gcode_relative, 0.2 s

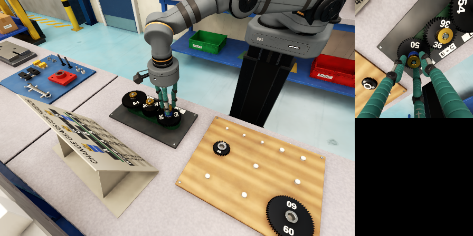R 569 -205 926, 0 -1 -100, 9 -100 1, 37. Base. Camera 947 140 1436, -52 -41 -75, -58 81 -5

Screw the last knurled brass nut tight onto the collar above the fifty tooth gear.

G91 G1 X-0.2 Y-0.3 Z0.4 A0.0 B0.1 C23.8 S37.4
